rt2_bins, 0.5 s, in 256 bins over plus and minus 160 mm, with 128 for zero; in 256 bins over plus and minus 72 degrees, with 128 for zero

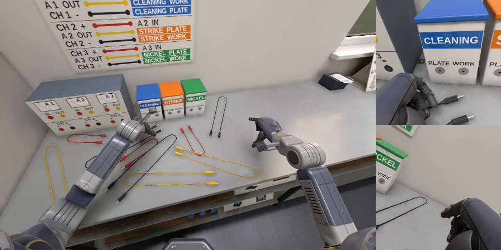R 535 -276 108, 47 15 -87, 88 0 48, 72, tips 15 -12 123, 16 105 124, 6 44 74, -10 40 66, -21 39 60. L 609 178 38, 31 -37 -87, -77 -64 0, 18, tips 16 -23 106, 17 -68 108, 6 -43 75, -10 -40 66, -21 -39 60. Base. Head 0 46. Camera 114 0 585, 70 0 -72, 0 -100 0

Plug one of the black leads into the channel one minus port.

0 128 128 128 128 128 128 66 128 128 128 128 128 128 128 128 128 128 128 128 128 128 128 132 122 124 128 128 128 231 129 123 128 129 132 128 128 128 128 128 128 128 128 128 128 128 128 128 128 128
